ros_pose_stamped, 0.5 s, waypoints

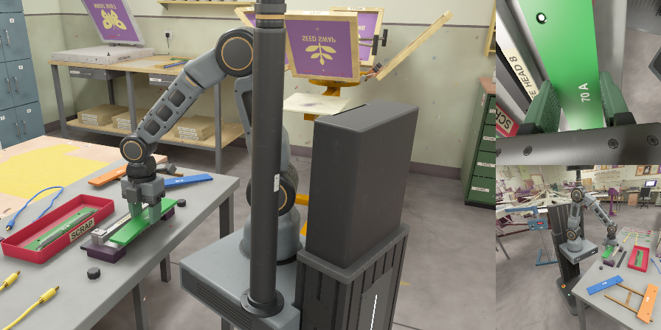R 332 178 65, -1 0 -100, -93 -37 1, 46. Base. Camera -509 685 586, 64 -67 -37, -72 -69 1
pose: {position: {x: 0.3323, y: 0.1783, z: 0.0649}, orientation: {x: 0.826, y: -0.563, z: -0.001, w: 0.003}}
gripper: {position: 0.0457}
base: {forward: 0.0000, left: 0.0000, turn_left: 0.000}

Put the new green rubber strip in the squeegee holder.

pose: {position: {x: 0.3323, y: 0.1783, z: 0.0563}, orientation: {x: 0.826, y: -0.563, z: -0.001, w: 0.002}}
gripper: {position: 0.0379}
